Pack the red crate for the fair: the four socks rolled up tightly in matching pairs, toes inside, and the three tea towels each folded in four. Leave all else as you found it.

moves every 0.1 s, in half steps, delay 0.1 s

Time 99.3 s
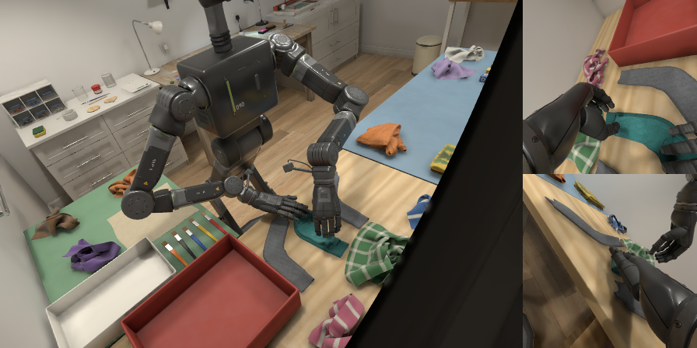C540 R479709430530595491592469476028t556604574i526641600m504653602r483645597l460623585e370652414 L509685395500600500512500599030t515475624i521431625m504431625r487430622l472429609e550637488

R495476504501500505500
R495478504501500505500
R498486503
hold
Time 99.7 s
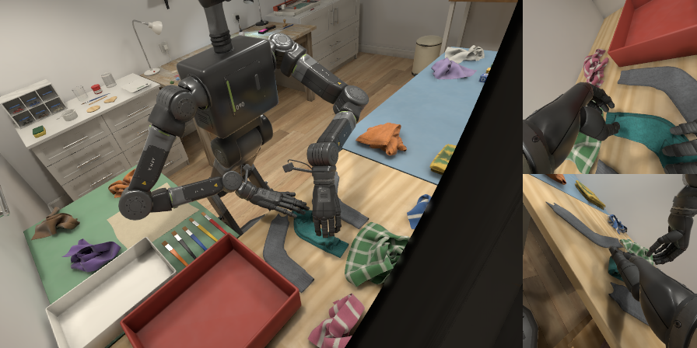C540 R478705431526596492593473475028t556604574i526641600m504653602r483645597l460623585e370650412 L509685395500600500512500599030t515475624i521431625m504431625r487430622l472429609e550637488

hold
R479490508501490503500 Lt500502500i500498500m500498500r500498500l500497500
R456482515500482504500 Lt500508500i500492500m500492500r500493500l501492500
R447478510501478505500 Lt500513500i500487500m500487500r500488500l501487500
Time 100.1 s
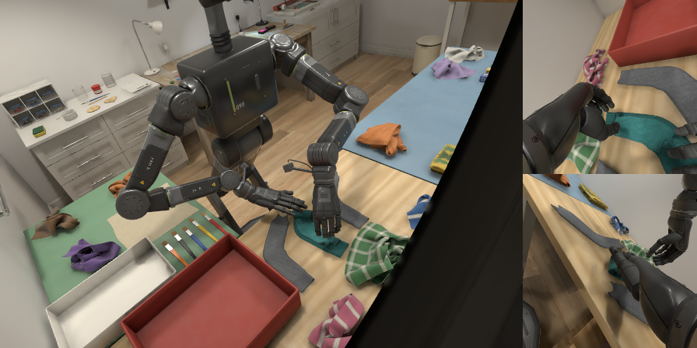C540 R475704432525597494594474480028t556604574i526641600m504653602r483645597l460623585e369648410 L509685395500600500512500599031t515476624i521430625m504430626r487429622l472427609e550637488

R451478503501478505500 Lt500517500i500484500m500484500r500484500l500484500
R456474492500478507500 Lt500516500i500485500m500485500r500485500l500486499
R461474483500480507500
R465474469500484507500 Ll500497499
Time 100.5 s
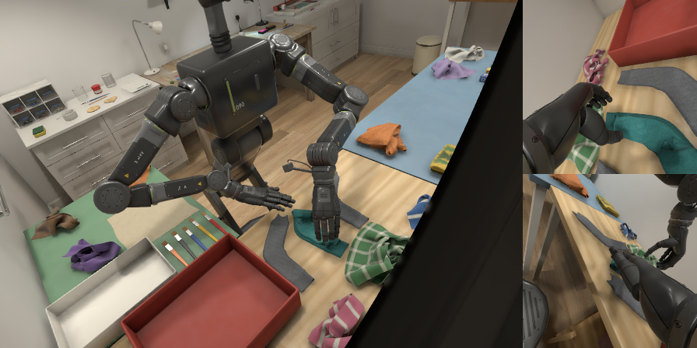C540 R464699432522598498597478495028t556604574i526641600m504653602r483645597l460623585e363634404 L508685395500600500512500599068t515495625i521411626m504411626r487411622l472409608e550637488

R467472457499488509500 L500498504
R467470443501490510500 L490498524498502499500e510500511
R469470435501492510500 L480500544497504501500e515506525
R472472434499494509500 L478500548e513510529
